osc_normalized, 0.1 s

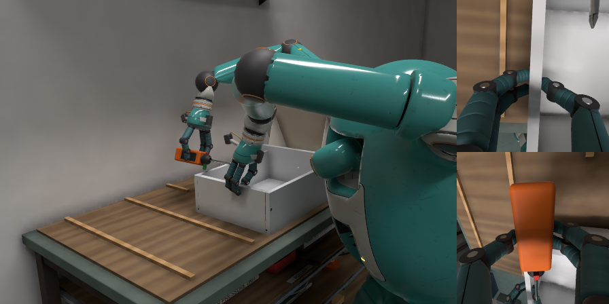R 421 -443 166, 24 22 -95, -72 -62 -32, 35, tips 0 -25 145, 12 28 146, -12 28 146. L 315 -258 119, 22 -27 -94, -77 -64 1, 8, tips 0 16 144, 12 -10 145, -12 -9 145. Base. Camera 503 799 480, -15 -96 -24, -99 16 -3

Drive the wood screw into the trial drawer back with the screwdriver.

[0.006, 0.002, -0.022, 0.000, 0.000, 0.000, 0.68, 0.000, 0.000, 0.000, 0.000, 0.000, 0.000, 0.000, 0.000, 0.000, 0.001, -0.004, 0.000, 0.000, 0.000, 0.000, 1.00, 0.000, 0.000, 0.000, 0.000, 0.000, 0.000, 0.000, 0.000, 0.000, 0.000, 0.000, 0.000]
